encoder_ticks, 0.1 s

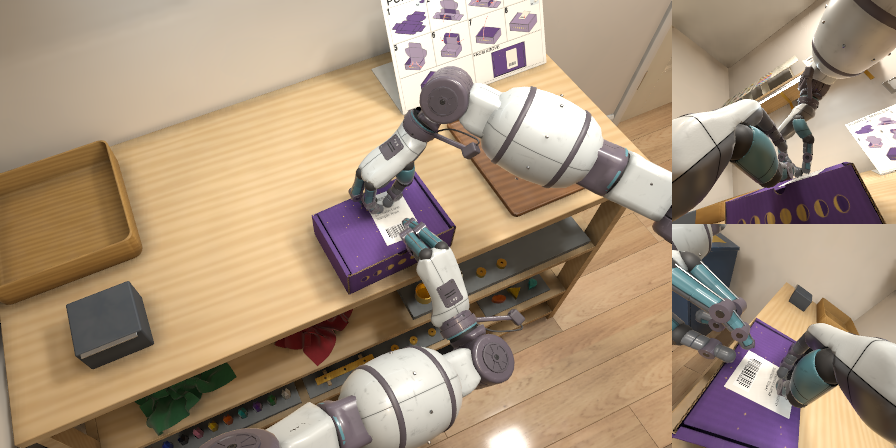R joints 69 17 -50 75 75 -75 -49, 752 60 895, 1 2 -100, 2 100 2, 3, tips 23 49 150, 30 71 153, 6 74 153. L joints 66 35 -101 108 117 98 -64, 648 52 919, 95 3 -31, -30 -17 -94, 11, tips 22 -36 154, 23 -80 155, 9 -54 93. Torso joints 514. Base. Camera 187 352 1808, 51 -17 -84, -39 -92 -5
2838,2243,1474,2906,2906,1194,1489,3,23,49,150,30,71,153,6,74,153,2797,2442,898,3280,3376,3168,1322,11,22,-36,154,23,-80,155,9,-54,93,514,0,0,2048

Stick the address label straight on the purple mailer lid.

2847,2250,1466,2916,2910,1194,1500,19,21,39,153,30,78,155,6,78,154,2795,2477,889,3373,3395,3175,1254,12,22,-33,154,23,-82,155,9,-54,93,513,0,0,2048
